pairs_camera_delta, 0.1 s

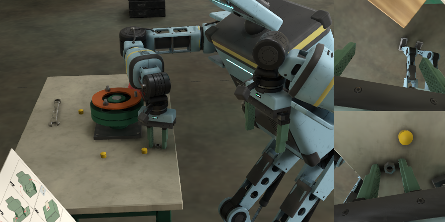R -29 106 1614, 1 90 44, -97 -11 24, 33. L 226 57 1164, 1 90 44, -43 -39 82, 110. Base. Camera 817, -2 -90 -44

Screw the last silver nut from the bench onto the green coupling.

R: position x=+0 y=+0 z=+0 grip=-25 | L: position x=+0 y=+0 z=+0
